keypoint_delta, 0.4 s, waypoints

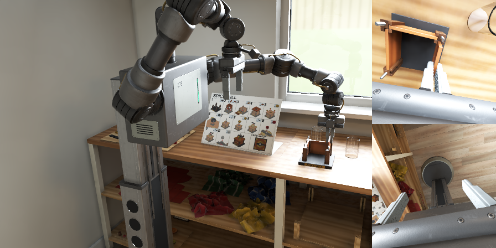R 144 287 1147, 0 100 0, -47 0 -88, 110. L 637 639 1499, 0 100 0, 89 0 -46, 5. Base. Camera 755, -2 33 95, 100 6 0

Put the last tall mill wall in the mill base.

R500500500 L499535500497500503506500498 B500500500
